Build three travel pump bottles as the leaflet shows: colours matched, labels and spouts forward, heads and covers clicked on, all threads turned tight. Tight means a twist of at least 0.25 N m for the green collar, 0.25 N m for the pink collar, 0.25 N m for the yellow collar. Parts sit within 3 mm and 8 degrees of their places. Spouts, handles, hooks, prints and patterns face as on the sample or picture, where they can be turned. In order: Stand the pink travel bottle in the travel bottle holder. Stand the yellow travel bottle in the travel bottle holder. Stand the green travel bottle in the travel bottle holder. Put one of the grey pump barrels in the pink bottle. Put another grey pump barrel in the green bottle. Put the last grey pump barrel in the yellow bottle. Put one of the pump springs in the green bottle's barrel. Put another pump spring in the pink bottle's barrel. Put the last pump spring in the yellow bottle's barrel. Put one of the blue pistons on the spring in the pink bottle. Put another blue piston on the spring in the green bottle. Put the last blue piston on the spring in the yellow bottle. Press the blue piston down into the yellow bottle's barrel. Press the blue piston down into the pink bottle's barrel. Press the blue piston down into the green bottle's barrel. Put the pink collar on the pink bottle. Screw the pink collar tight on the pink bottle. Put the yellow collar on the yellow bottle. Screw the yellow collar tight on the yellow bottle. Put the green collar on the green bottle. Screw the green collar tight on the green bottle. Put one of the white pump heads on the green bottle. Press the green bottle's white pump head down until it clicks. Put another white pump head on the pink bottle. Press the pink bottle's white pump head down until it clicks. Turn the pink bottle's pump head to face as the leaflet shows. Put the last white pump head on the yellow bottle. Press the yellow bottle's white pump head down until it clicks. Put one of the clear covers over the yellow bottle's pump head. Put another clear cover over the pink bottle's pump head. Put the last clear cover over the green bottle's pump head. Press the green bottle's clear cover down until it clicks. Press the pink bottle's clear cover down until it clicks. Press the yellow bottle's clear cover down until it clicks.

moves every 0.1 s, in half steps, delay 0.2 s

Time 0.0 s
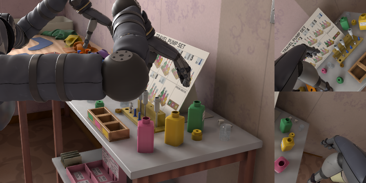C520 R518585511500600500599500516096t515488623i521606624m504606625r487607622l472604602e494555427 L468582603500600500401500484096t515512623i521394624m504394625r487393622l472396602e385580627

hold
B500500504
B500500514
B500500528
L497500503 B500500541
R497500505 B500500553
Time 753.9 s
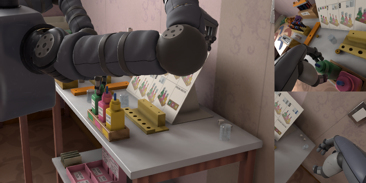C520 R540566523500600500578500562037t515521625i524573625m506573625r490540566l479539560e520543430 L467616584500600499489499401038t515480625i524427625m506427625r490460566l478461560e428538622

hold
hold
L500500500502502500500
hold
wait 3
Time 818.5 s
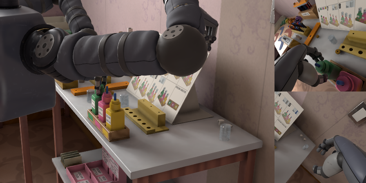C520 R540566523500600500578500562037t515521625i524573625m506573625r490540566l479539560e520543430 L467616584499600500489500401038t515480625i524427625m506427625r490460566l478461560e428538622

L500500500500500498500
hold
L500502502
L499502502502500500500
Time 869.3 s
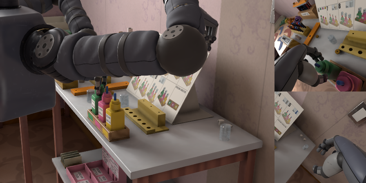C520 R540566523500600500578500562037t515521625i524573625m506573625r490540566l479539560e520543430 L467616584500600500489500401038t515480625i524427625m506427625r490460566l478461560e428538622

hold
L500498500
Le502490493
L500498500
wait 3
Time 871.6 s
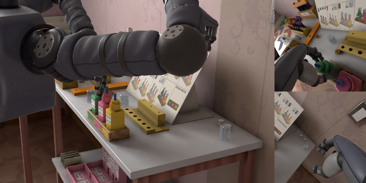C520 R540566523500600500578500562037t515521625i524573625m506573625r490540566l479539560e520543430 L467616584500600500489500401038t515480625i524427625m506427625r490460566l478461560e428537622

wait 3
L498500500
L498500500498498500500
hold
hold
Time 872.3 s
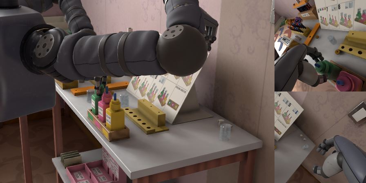C520 R540566523500600500578500562037t515521625i524573625m506573625r490540566l479539560e520543430 L467616584500600501488501401038t515480625i524427625m506427625r490460566l478461560e428537622

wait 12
L502500500
hold
hold
hold
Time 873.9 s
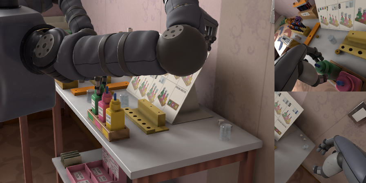C520 R540566523500600500578500562037t515521625i524573625m506573625r490540566l479539560e520543430 L467616584500600500489500401038t515480625i524427625m506427625r490460566l478461560e428537622

hold
hold
L498500500
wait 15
L498498499
hold
hold
hold
hold
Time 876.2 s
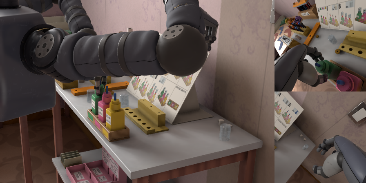C520 R540566523500600500578500562037t515521625i524573625m506573625r490540566l479539560e520543430 L467616584500600500489500401038t515480625i524427625m506427625r490460566l478461560e428537622

hold
L500500502
L502502501
hold
L500500500
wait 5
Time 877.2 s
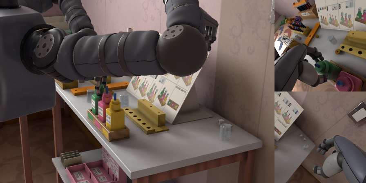C520 R540566523500600500578500562037t515521625i524573625m506573625r490540566l479539560e520543430 L467616584500600500489500401038t515480625i524427625m506427625r490460566l478461560e428537622

hold
L498500499
hold
hold
hold
hold
hold
L500500502
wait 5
L502498500
hold
hold
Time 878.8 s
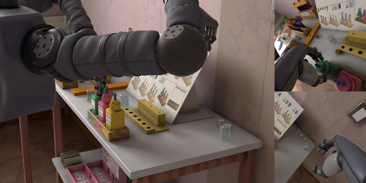C520 R540566523500600500578500562037t515521625i524573625m506573625r490540566l479539560e520543430 L467616584500600500489500401038t515480625i524427625m506427625r490460566l478461560e428537622

hold
hold
hold
L498502499
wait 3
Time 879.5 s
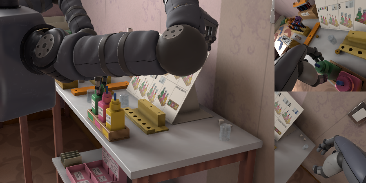C520 R540566523500600500578500562037t515521625i524573625m506573625r490540566l479539560e520543430 L467616584500600500489500401038t515480625i524427625m506427625r490460566l478461560e428537622

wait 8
L500498502
hold
hold
hold
hold
hold
hold
L498502499
hold
hold
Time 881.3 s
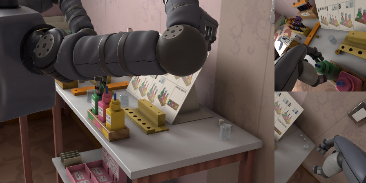C520 R540566523500600500578500562037t515521625i524573625m506573625r490540566l479539560e520543430 L467616584500600500489500401038t515480625i524427625m506427625r490460566l478461560e428537622

hold
hold
hold
L500498500
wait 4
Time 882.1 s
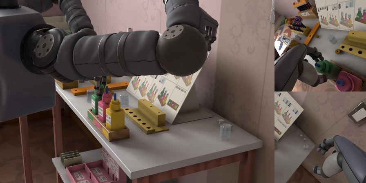C520 R540566523500600500578500562037t515521625i524573625m506573625r490540566l479539560e520543430 L467616584500600500489500401038t515480625i524427625m506427625r490460566l478461560e428537622

L500500502
hold
hold
L502500500
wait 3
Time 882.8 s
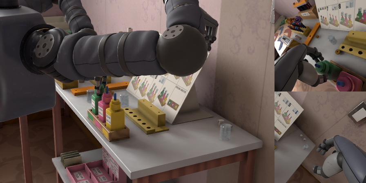C520 R540566523500600500578500562037t515521625i524573625m506573625r490540566l479539560e520543430 L467616584500600500489500401038t515480625i524427625m506427625r490460566l478461560e428537622

L498500500
hold
L498500500
L498500499
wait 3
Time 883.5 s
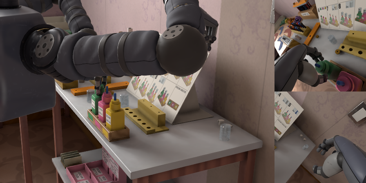C520 R540566523500600500578500562037t515521625i524573625m506573625r490540566l479539560e520543430 L467616584500600500489500401038t515480625i524427625m506427625r490460566l478461560e428537622

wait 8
L502500500
hold
L500500500
hold
hold
hold
hold
hold
L498500500
hold
hold
hold
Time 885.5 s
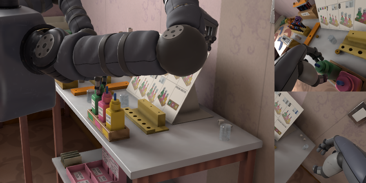C520 R540566523500600500578500562037t515521625i524573625m506573625r490540566l479539560e520543430 L467616584500600500489500401038t515480625i524427625m506427625r490460566l478461560e428537622

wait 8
L500498502
hold
L500500500
hold
hold
hold
hold
hold
L500500498
hold
hold
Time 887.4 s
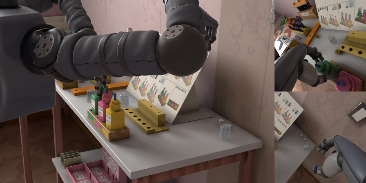C520 R540566523500600500578500562037t515521625i524573625m506573625r490540566l479539560e520543430 L467616584500600500489500401038t515480625i524427625m506427625r490460566l478461560e428537622

hold
hold
hold
hold
L500500502
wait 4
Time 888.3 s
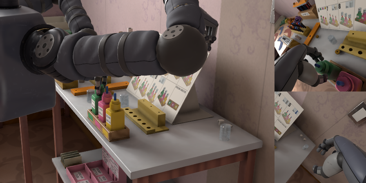C520 R540566523500600500578500562037t515521625i524573625m506573625r490540566l479539560e520543430 L467616584500600500489500401038t515480625i524427625m506427625r490460566l478461560e428537622

hold
hold
L500500498
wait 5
L498498500
hold
hold
hold
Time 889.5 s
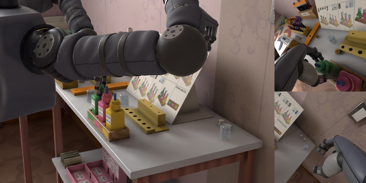C520 R540566523500600500578500562037t515521625i524573625m506573625r490540566l479539560e520543430 L467616584500600500489500401038t515480625i524427625m506427625r490460566l478461560e428537622

hold
hold
L500500502
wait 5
L500502500
L500502498
hold
hold
hold
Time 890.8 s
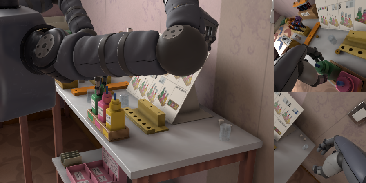C520 R540566523500600500578500562037t515521625i524573625m506573625r490540566l479539560e520543430 L467616584500600500489500401038t515480625i524427625m506427625r490460566l478461560e428537622

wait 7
L500498502
hold
hold
hold
hold
hold
L498500500
L498500499500502500500
hold
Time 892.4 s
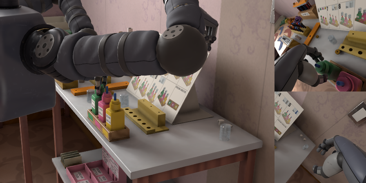C520 R540566523500600500578500562037t515521625i524573625m506573625r490540566l479539560e520543430 L467616584500600500489500401038t515480625i524427625m506427625r490460566l478461560e428537622

hold
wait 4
L500500500500498500500
hold
hold
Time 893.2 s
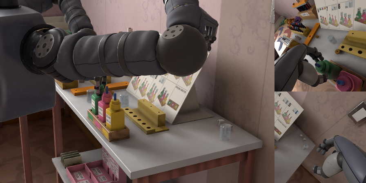C520 R540566523500600500578500562037t515521625i524573625m506573625r490540566l479539560e520543430 L467616584500600500488500401038t515480625i524427625m506427625r490460566l478461560e427537622

L500500500
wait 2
L500500502
hold
L500500500
hold
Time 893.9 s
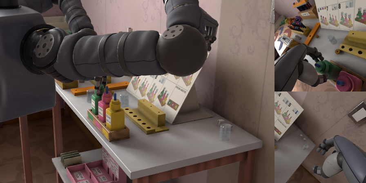C520 R540566523500600500578500562037t515521625i524573625m506573625r490540566l479539560e520543430 L467616584500600500489500401038t515480625i524427625m506427625r490460566l478461560e428537622

hold
L500500500
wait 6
L498500499
hold
hold
hold
hold
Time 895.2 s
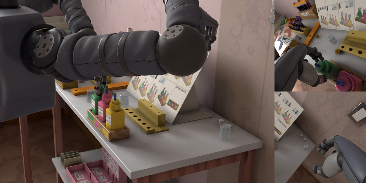C520 R540566523500600500578500562037t515521625i524573625m506573625r490540566l479539560e520543430 L467616584500600500489500401038t515480625i524427625m506427625r490460566l478461560e428537622

hold
hold
hold
hold
hold
hold
L500498502
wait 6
L500502498
hold
hold
hold
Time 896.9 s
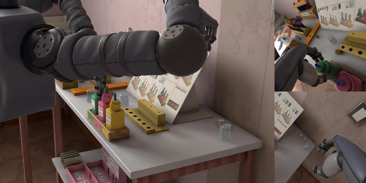C520 R540566523500600500578500562037t515521625i524573625m506573625r490540566l479539560e520543430 L467616584500600500489500401038t515480625i524427625m506427625r490460566l478461560e428537622

hold
hold
hold
L500498502
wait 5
L498500499
hold
hold
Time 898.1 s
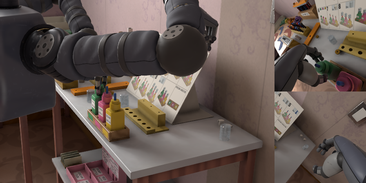C520 R540566523500600500578500562037t515521625i524573625m506573625r490540566l479539560e520543430 L467616584500600500489500401038t515480625i524427625m506427625r490460566l478461560e428537622

hold
hold
hold
L500502500
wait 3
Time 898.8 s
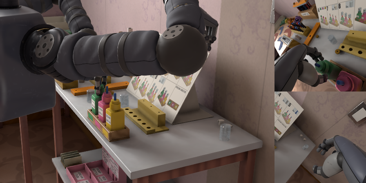C520 R540566523500600500578500562037t515521625i524573625m506573625r490540566l479539560e520543430 L467616584500600500489500401038t515480625i524427625m506427625r490460566l478461560e428538622

hold
hold
L500498502
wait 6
L500500498
hold
hold
hold
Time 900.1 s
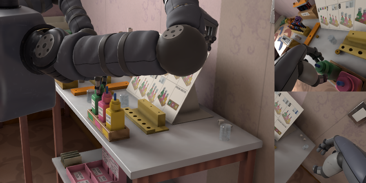C520 R540566523500600500578500562037t515521625i524573625m506573625r490540566l479539560e520543430 L467616584500600500489500401038t515480625i524427625m506427625r490460566l478461560e428537622

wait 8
L499500502
hold
hold
hold
hold
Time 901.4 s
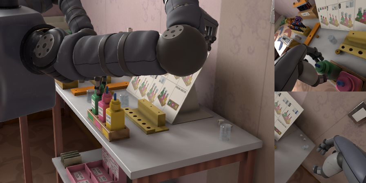C520 R540566523500600500578500562037t515521625i524573625m506573625r490540566l479539560e520543430 L467616584500600500489500401038t515480625i524427625m506427625r490460566l478461560e427538622

hold
L500500498500502500500
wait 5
L502500500500498500500
hold
hold
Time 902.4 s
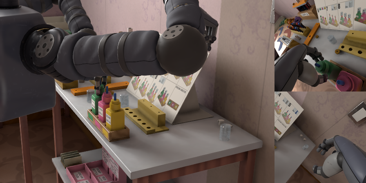C520 R540566523500600500578500562037t515521625i524573625m506573625r490540566l479539560e520543430 L467616584500600500488500401038t515480625i524427625m506427625r490460566l478461560e427538622

hold
hold
hold
L498498500
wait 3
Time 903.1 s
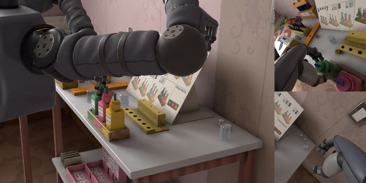C520 R540566523500600500578500562037t515521625i524573625m506573625r490540566l479539560e520543430 L467616584500600500489500401038t515480625i524427625m506427625r490460566l478461560e428538622

hold
hold
L500500502
hold
hold
L498500500
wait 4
L500502498
hold
hold
hold
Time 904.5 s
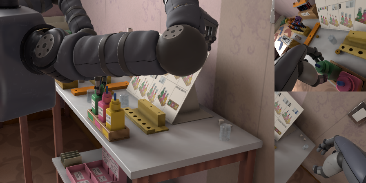C520 R540566523500600500578500562037t515521625i524573625m506573625r490540566l479539560e520543430 L467616584500600500489500401038t515480625i524427625m506427625r490460566l478461560e428538622

hold
hold
L502498500
L502498500500500498500
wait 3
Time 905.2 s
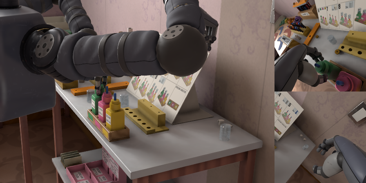C520 R540566523500600500578500562037t515521625i524573625m506573625r490540566l479539560e520543430 L467616584501600500489500401038t515480625i524427625m506427625r490460566l478461560e428538622

hold
L498500500
L498500500500500502500
hold
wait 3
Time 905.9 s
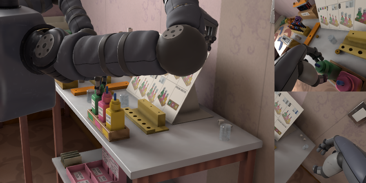C520 R540566523500600500578500562037t515521625i524573625m506573625r490540566l479539560e520543430 L467616584500600500489500401038t515480625i524427625m506427625r490460566l478461560e428538622

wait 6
L500500502
hold
hold
hold
hold
hold
L498500499
hold
hold
hold
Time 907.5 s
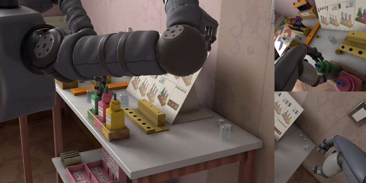C520 R540566523500600500578500562037t515521625i524573625m506573625r490540566l479539560e520543430 L467616584500600500489500401038t515480625i524427625m506427625r490460566l478461560e428538622

hold
hold
hold
L502500500501500498500
hold
L500500500500500500500
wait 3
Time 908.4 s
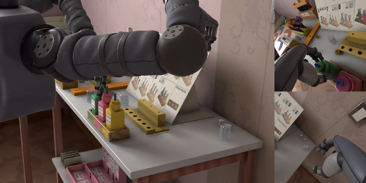C520 R540566523500600500578500562037t515521625i524573625m506573625r490540566l479539560e520543430 L467616584501600500488500401038t515480625i524427625m506427625r490460566l478461560e428538622

hold
hold
L498500500
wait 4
L500500500499500502500
hold
hold
hold
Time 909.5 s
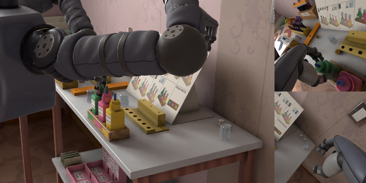C520 R540566523500600500578500562037t515521625i524573625m506573625r490540566l479539560e520543430 L467616584500600500489500401038t515480625i524427625m506427625r490460566l478461560e428538622

hold
hold
L500498500
hold
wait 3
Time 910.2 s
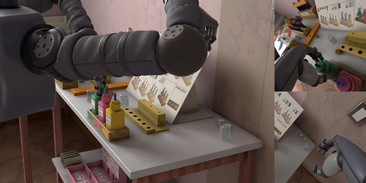C520 R540566523500600500578500562037t515521625i524573625m506573625r490540566l479539560e520543430 L467616584499600500489500401038t515480625i524427625m506427625r490460566l478461560e427538622

hold
L500500500501500498500
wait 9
L500502498499500502500
hold
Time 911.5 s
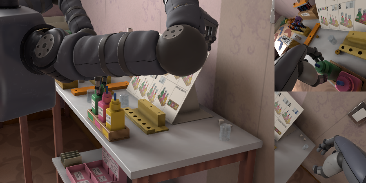C520 R540566523500600500578500562037t515521625i524573625m506573625r490540566l479539560e520543430 L467616584501600500489500401038t515480625i524427625m506427625r490460566l478461560e428538622

hold
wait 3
L499500502
L499498502
L499498502500500498500
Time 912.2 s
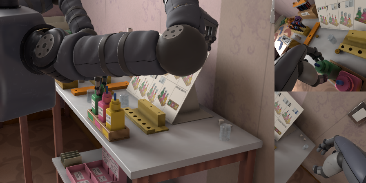C520 R540566523500600500578500562037t515521625i524573625m506573625r490540566l479539560e520543430 L467616584499600500489500401038t515480625i524427625m506427625r490460566l478461560e428538622

hold
L500500500
hold
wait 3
L500500500502500500500
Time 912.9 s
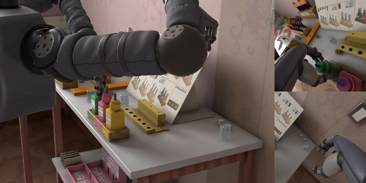C520 R540566523500600500578500562037t515521625i524573625m506573625r490540566l479539560e520543430 L467616584500600499489500401038t515480625i524427625m506427625r490460566l478461560e427538623

L500500498502500501500
hold
L502500500
hold
hold
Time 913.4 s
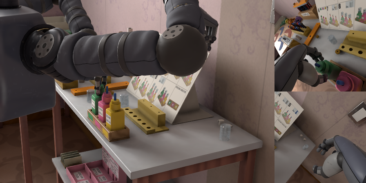C520 R540566523500600500578500562037t515521625i524573625m506573625r490540566l479539560e520543430 L467616584500600501489501401038t515480625i524427625m506427625r490460566l478461560e428538622

hold
hold
L498500500
L498500500500500498500
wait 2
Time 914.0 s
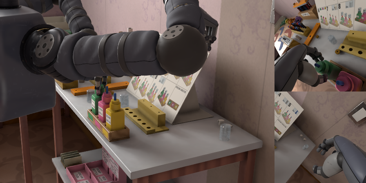C520 R540566523500600500578500562037t515521625i524573625m506573625r490540566l479539560e520543430 L467616584500600501489500401038t515480625i524427625m506427625r490460566l478461560e428538622

hold
hold
L498500500498500500500
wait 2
L500498500
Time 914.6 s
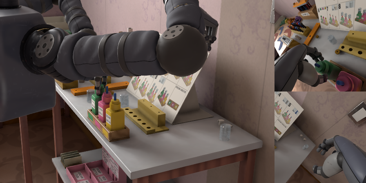C520 R541566523500600500578500562037t515521625i524573625m506573625r490540566l479539560e520543430 L467616584500600500489500401038t515480625i524427625m506427625r490460566l478461560e427538622

hold
hold
hold
hold
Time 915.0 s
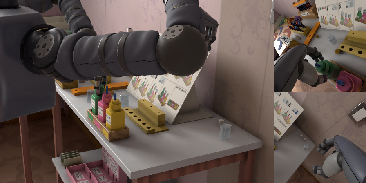C520 R540566523500600500578500562037t515521625i524573625m506573625r490540566l479539560e520543430 L467616584500600499489499401038t515480625i524427625m506427625r490460566l478461560e427538623

hold
L502502500
hold
L500500500
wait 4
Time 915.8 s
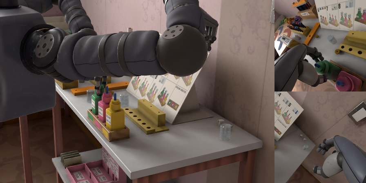C520 R540566523500600500578500562037t515521625i524573625m506573625r490540566l479539560e520543430 L467616584500600499489499401038t515480625i524427625m506427625r490460566l478461560e427538622

L500500500502500501500
L498498500
hold
hold
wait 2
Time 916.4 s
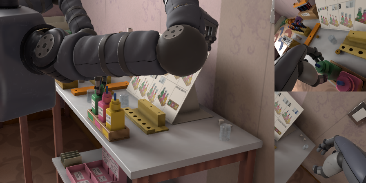C520 R540566523500600500578500562037t515521625i524573625m506573625r490540566l479539560e520543430 L467616584500600501489501401038t515480625i524427625m506427625r490460566l478461560e428538622

hold
L500502500
L500502500500500498500
hold
L500500500
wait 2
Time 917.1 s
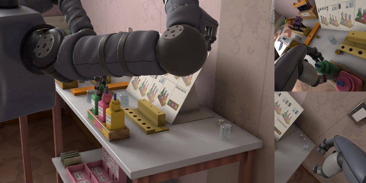C520 R540566523500600500578500562037t515521625i524573625m506573625r490540566l479539560e520543430 L467616584500600500489500401038t515480625i524427625m506427625r490460566l478461560e428538622

hold
hold
L500500500498500500500
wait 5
L500498498500500502500
hold
